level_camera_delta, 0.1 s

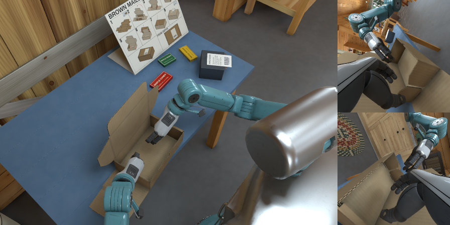R -16 910 533, -33 92 21, -54 0 -84, 54, tips 15 12 124, 21 82 126, 4 82 125. L -108 902 381, -31 89 33, -48 16 -86, 43, tips 15 -18 124, 20 -76 125, 4 -76 125. Base. Camera 1823, 3 82 57, 100 -3 0

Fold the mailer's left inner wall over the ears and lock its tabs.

R487542484493500490501t500500500i500500500m500501501 L503494486507499482512t500506500i500494500m500494500 B500500500
